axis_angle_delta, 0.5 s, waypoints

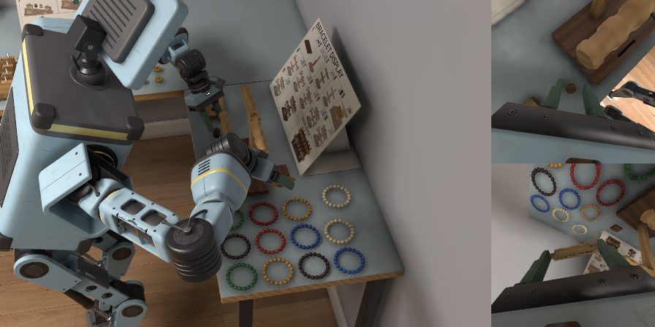R 492 -244 236, 63 7 -77, -51 79 -34, 89. L 451 178 52, 24 -44 -86, -88 -48 0, 38. Base. Camera 92 -1253 1481, 21 64 -74, 96 -29 1

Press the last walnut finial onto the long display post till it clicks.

right position: 0.0 0.0 -0.1; gripper: 8.0
left position: 0.2 -0.1 -3.4; rotation: 0.18 0.98 0.02 0.2
